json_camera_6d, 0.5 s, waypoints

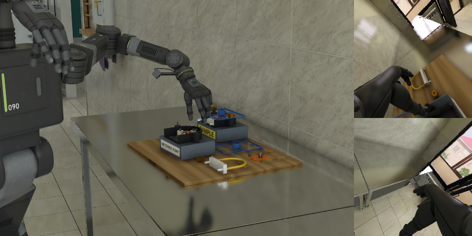R -270 -115 1199, 2 97 24, 77 14 -63, 96, tips 15 -12 123, 21 106 124, 4 106 125, -13 107 122, -28 104 102. L 72 0 1928, 16 97 19, -49 -9 86, 74, tips 15 4 125, 20 -98 126, 4 -72 120, -10 -40 66, -21 -39 60. Camera 616, -2 -97 -23
{"right": {"position": [-0.270, -0.115, 1.199], "rotation": [0.641, -0.193, 0.743, 0.768, 0.136, -0.626], "gripper": 0.096, "thumb": [0.015, -0.012, 0.123], "index": [0.021, 0.106, 0.124], "middle": [0.004, 0.106, 0.125], "ring": [-0.013, 0.107, 0.122], "little": [-0.028, 0.104, 0.102]}, "left": {"position": [0.072, 0.000, 1.928], "rotation": [-0.856, 0.231, -0.463, -0.493, -0.093, 0.865], "gripper": 0.074, "thumb": [0.015, 0.004, 0.125], "index": [0.020, -0.098, 0.126], "middle": [0.004, -0.072, 0.120], "ring": [-0.010, -0.040, 0.066], "little": [-0.021, -0.039, 0.060]}}

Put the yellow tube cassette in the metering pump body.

{"right": {"position": [-0.270, -0.114, 1.198], "rotation": [0.640, -0.194, 0.743, 0.768, 0.135, -0.626], "gripper": 0.096, "thumb": [0.015, -0.012, 0.123], "index": [0.021, 0.106, 0.124], "middle": [0.004, 0.106, 0.125], "ring": [-0.013, 0.107, 0.122], "little": [-0.028, 0.104, 0.102]}, "left": {"position": [0.072, 0.000, 1.928], "rotation": [-0.856, 0.230, -0.463, -0.493, -0.094, 0.865], "gripper": 0.096, "thumb": [0.015, 0.012, 0.123], "index": [0.024, -0.106, 0.124], "middle": [0.006, -0.107, 0.125], "ring": [-0.010, -0.040, 0.065], "little": [-0.021, -0.039, 0.059]}}
